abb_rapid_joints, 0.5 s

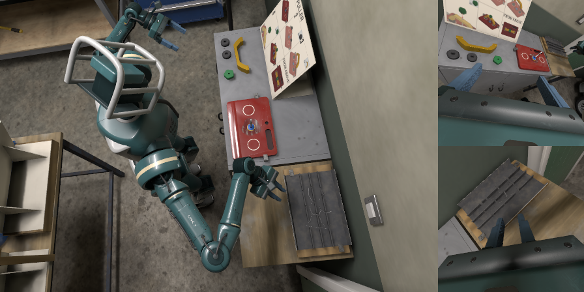R joints 97 83 -103 136 -137 97 105, 393 -424 158, 43 -56 -71, -79 -61 0, 28. L joints -36 45 71 139 -68 79 -8, 294 331 249, 62 -59 -52, -53 -80 28, 110. Torso joints 456. Base. Camera 224 -544 1269, 3 33 -94, 91 -39 -11
T_ROB_R: MoveAbsJ [96.6,82.7,-102.9,135.7,-137.1,97.4,104.6], vmax, fine, tool0;
T_ROB_R: g_MoveTo 27.7;
T_ROB_L: MoveAbsJ [-36.4,45.5,70.8,138.7,-67.7,79.1,-8.1], vmax, fine, tool0;
T_ROB_L: g_MoveTo 110.0;
Set_torso [455.8];
Set_base [0.0,0.0,0.0];

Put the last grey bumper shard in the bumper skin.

Stop;
